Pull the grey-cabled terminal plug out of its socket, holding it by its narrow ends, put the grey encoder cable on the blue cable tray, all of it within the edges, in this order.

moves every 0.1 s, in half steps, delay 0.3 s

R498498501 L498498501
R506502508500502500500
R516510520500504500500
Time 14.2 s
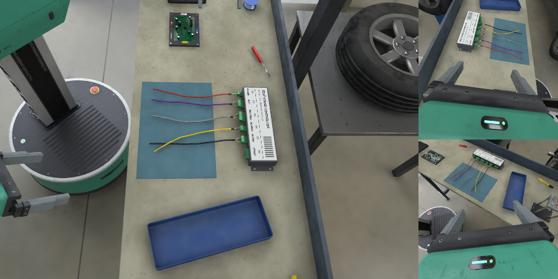C563 R437660306567564538562481424110e330685298 L522686457504563422400502496110e467706553

R535520537503508501500
R551530552504512499500
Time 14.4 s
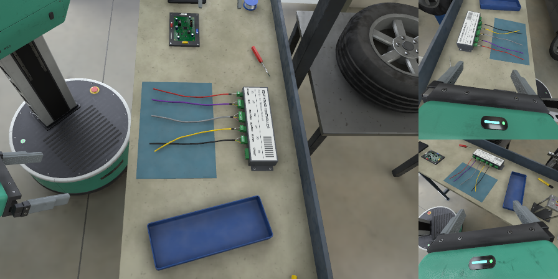C563 R437660307567564538562481424110e330685298 L522686457504563422400502496110e467706553

R561538564506514501500
R568540570504516502500
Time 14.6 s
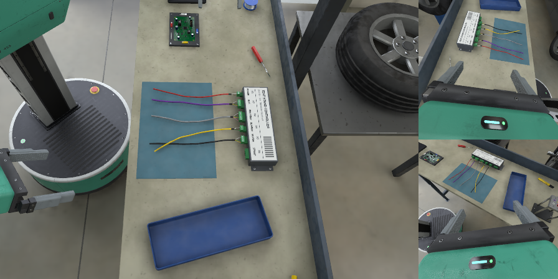C563 R441662310568564537560482422110e332686298 L522686457504563422400502496110e467706553

R570538570503516501500
R570540573504516499460
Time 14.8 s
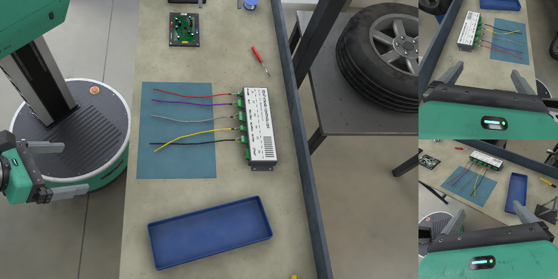C563 R448667317569563534556484418110e336689299 L522686457504563422400502496110e467706553

R569540572506516501460
R568540570506516501460
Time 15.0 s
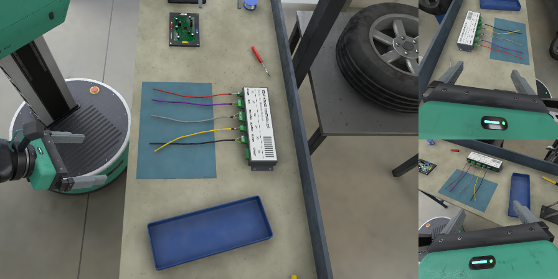C563 R456671324571564531551485415110e342691301 L522686457504563422400502496110e467706553

R569540572504516499460e570532532
R569540572504516499472e572532538
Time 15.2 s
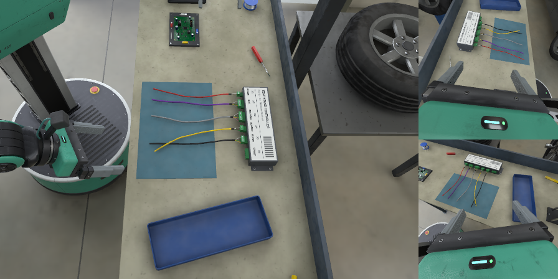C563 R463676332572563528546487412087e348694303 L522686457504563422400502496110e467706553

R569540572504518502500e573528539
R568540570504518502500
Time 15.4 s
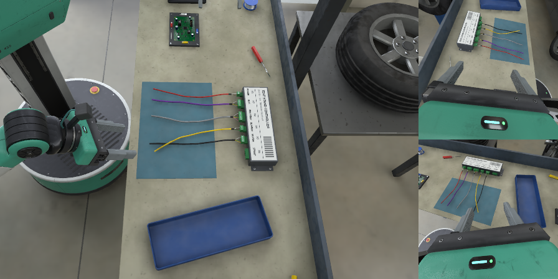C563 R471680339573563525540489409048e356697306 L522686457504563422400502496110e467706553

R568542570506516501500
R568540567504516499500
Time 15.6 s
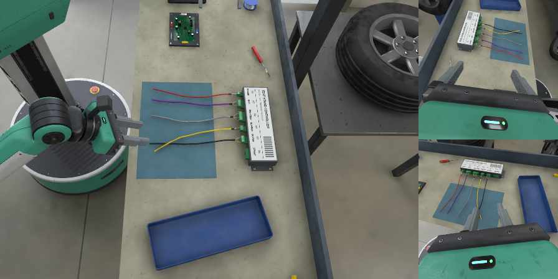C563 R479685347574563521535491407041e364699310 L522686457504563422400502496110e467706553

R569542569504516499500
R568540570504516502500
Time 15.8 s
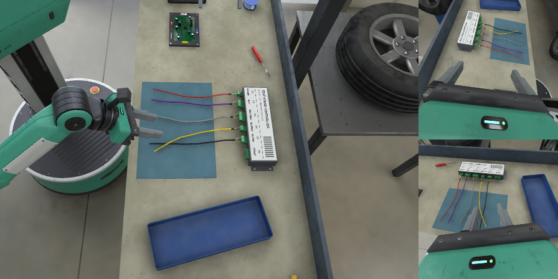C563 R487690354575564518529493405041e371702315 L522686457504563422400502496110e467706553

R568542567504516502500
R569542564504516499500
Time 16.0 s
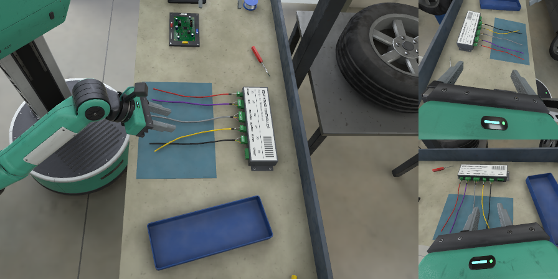C563 R494694362576563515523494403041e379704321 L522686457504563422400502496110e467706553

R567542558504514499500
R568544553503512501500
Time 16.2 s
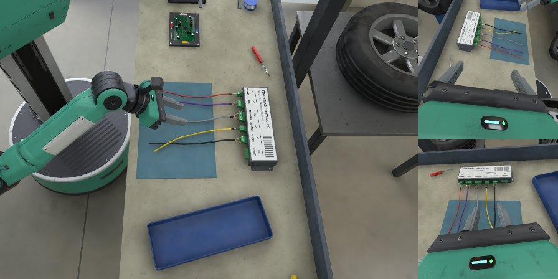C563 R502699369576564511518496402041e386706327 L522686457504563422400502496110e467706553

R565546545503512501500
R566546539503510501500
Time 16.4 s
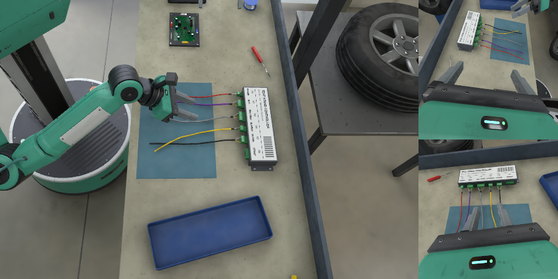C563 R510704376577564508513498401041e392708334 L522686457504563422400502496110e467706553

R563546532503508501500
R563546525e540482540
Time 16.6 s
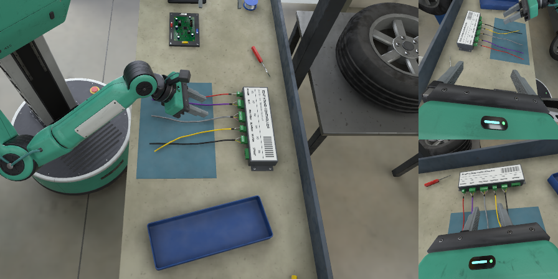C563 R517709381577564506509499400041e397708341 L522686457504563422400502496110e467706553

R552542515500504500500e534468518
R539532504e528462502
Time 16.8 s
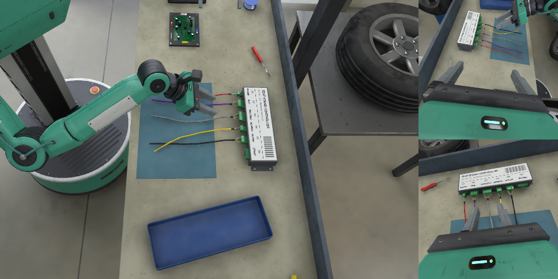C563 R524714385576564504506500400041e402708347 L522686457504563422400502496110e467706553

R520518498e518472498
hold
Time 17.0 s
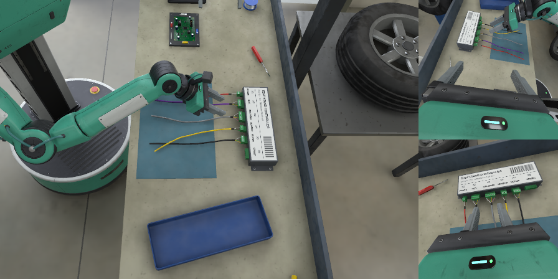C563 R531719387576565503504500400041e406705349 L522686457504563422400502496110e467706553

R498498497
hold
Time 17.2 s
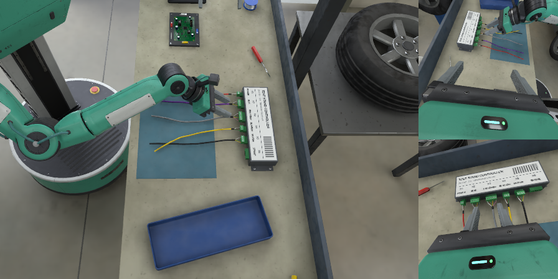C563 R534721387576565503504500400041e408702349 L522686457504563422400502496110e468706553

hold
hold
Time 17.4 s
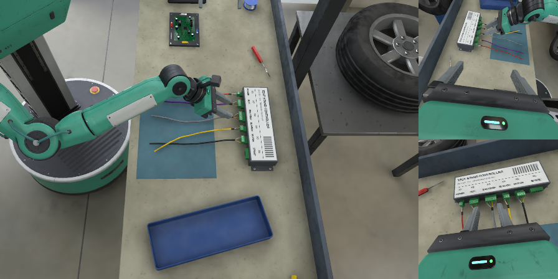C563 R534721387576564503504500400041e408702349 L522686457504563422400502496110e467706553

hold
R494496499
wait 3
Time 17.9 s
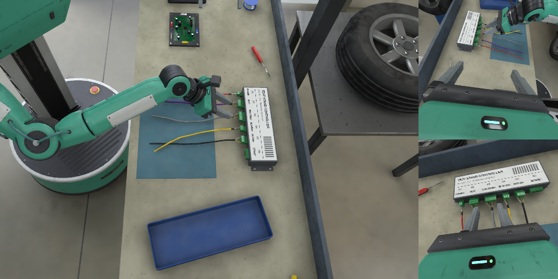C563 R534721387576564503504500400041e407702348 L522686457504563422400502496110e467706553

R508506497
R517516493502500499500
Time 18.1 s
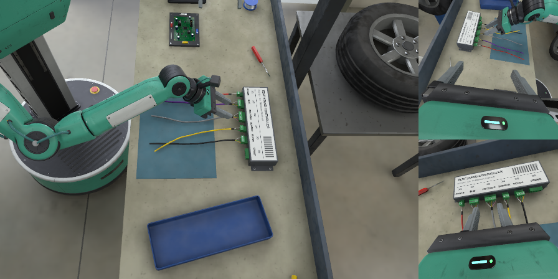C563 R533721386576564503504500400041e407702348 L522686457504563422400502496110e467706553

R523522491
R523522494e516486513
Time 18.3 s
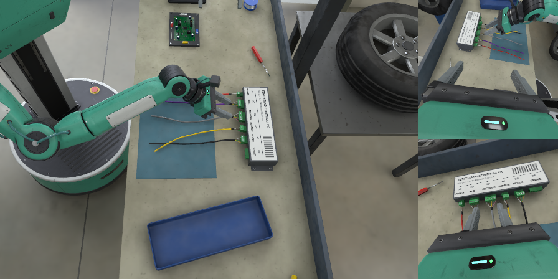C563 R534722386576565503504500400041e408701349 L522686457504563422400502496110e467706553

R520518498e518478509
R519514499e517480510
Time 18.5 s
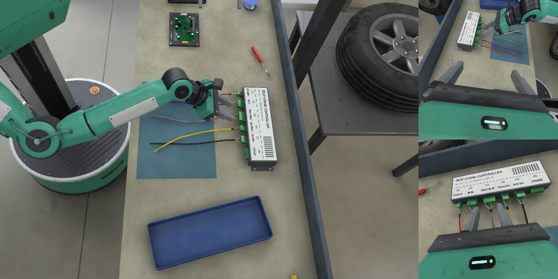C563 R537725385577564503504500400041e409701350 L522686457504563422400502496110e467706553

R516512501e515488514
R513510501e514492517
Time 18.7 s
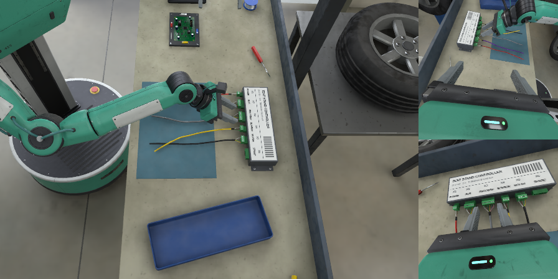C563 R539727385577564503504500400041e410699351 L522686457504563422400502496110e467706553

R507506500
hold
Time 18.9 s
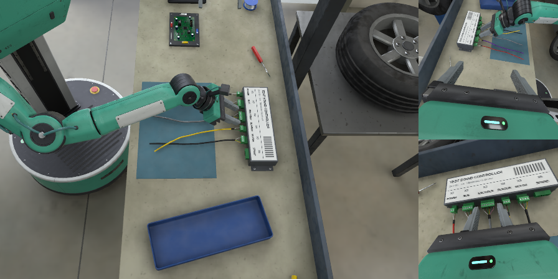C563 R541729385577564503504500400041e412698352 L522686457504563422400502496110e467706553

hold
hold
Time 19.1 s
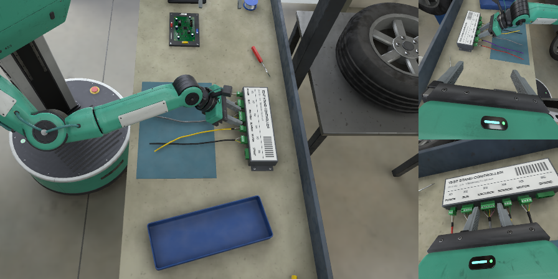C563 R543730385577564503504500400041e412697353 L522686457504563422400502496110e468706553

R497496499500502500460
hold
hold
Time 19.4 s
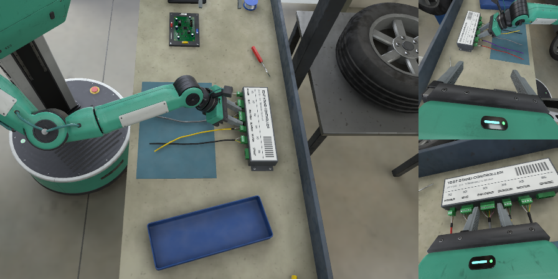C563 R543730385577564503504500400041e412698353 L522686457504563422400502496110e467706553

hold
R497498499499498498500
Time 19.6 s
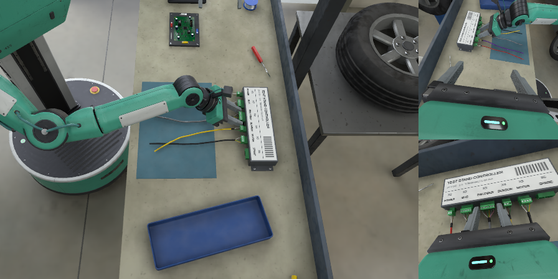C563 R543730385577564503503500400031e412698353 L522686457504563422400502496110e467706553

R496496498499492498500
R494496499500488500500
R493496497500488500500
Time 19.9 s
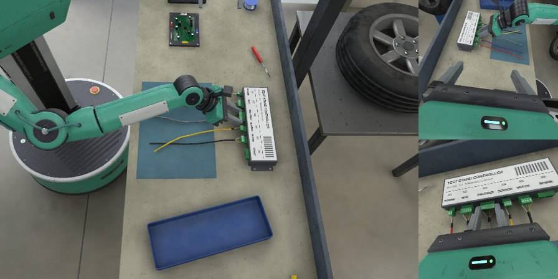C563 R543730385576564503503500400030e412698353 L522686457504563422400502496110e467706553

R494496499499496498500
R493496500500508500500
